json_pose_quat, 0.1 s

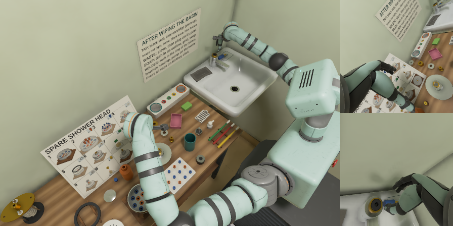R 733 -381 197, 12 6 -99, 67 -74 4, 39, tips 13 13 104, 20 65 105, 5 65 105. L 520 382 314, 0 0 -100, -94 34 0, 81, tips 13 10 103, 18 -89 104, 3 -90 105. Base. Camera 135 567 968, 45 -39 -80, -69 -72 -4
{"right": {"position": [0.733, -0.381, 0.197], "rotation": [0.005, -0.930, -0.361, -0.065], "gripper": 0.039, "thumb": [0.013, 0.013, 0.104], "index": [0.020, 0.065, 0.105], "middle": [0.005, 0.065, 0.105]}, "left": {"position": [0.520, 0.382, 0.314], "rotation": [0.000, 0.573, -0.819, 0.000], "gripper": 0.081, "thumb": [0.013, 0.010, 0.103], "index": [0.018, -0.089, 0.104], "middle": [0.003, -0.090, 0.105]}, "base": [0.000, 0.000, 0.000]}

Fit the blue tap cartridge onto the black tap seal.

{"right": {"position": [0.732, -0.400, 0.189], "rotation": [0.014, -0.877, -0.467, -0.112], "gripper": 0.040, "thumb": [0.012, 0.013, 0.104], "index": [0.021, 0.065, 0.105], "middle": [0.005, 0.066, 0.105]}}
